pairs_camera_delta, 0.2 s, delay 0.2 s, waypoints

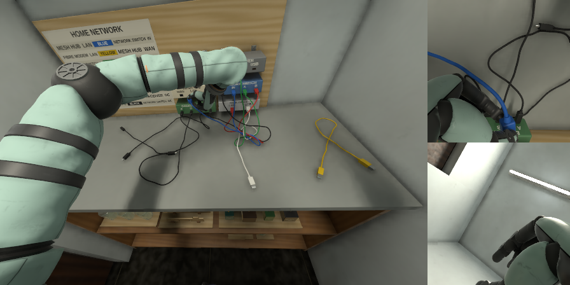R 111 -324 -42, -55 -77 33, -37 -13 -92, 16, tips 13 20 104, 12 60 105, 6 36 63. L -79 -148 500, -79 -22 56, -28 -69 -67, 1, tips 13 -29 104, 13 -49 105, 5 -37 53. Base. Head 17 27. Camera 414, -9 -71 -70

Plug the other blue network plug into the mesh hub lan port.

R: position x=+0 y=+0 z=+0 rotation rx=+0.0 ry=+0.1 rz=+0.0 grip=+1 thumb thumb_x=+1 thumb_y=+0 thumb_z=+0 index index_x=+0 index_y=+0 index_z=+0 middle middle_x=+0 middle_y=+0 middle_z=+0 | L: position x=-3 y=-10 z=+27 rotation rx=+3.5 ry=+2.5 rz=+17.2 grip=-1 thumb thumb_x=+1 thumb_y=-9 thumb_z=-3 index index_x=+2 index_y=+9 index_z=-3 middle middle_x=+0 middle_y=+0 middle_z=+0 | base forward=+0 left=-1 turn_left=+0.0 | head pan=-0.2 tilt=+0.1
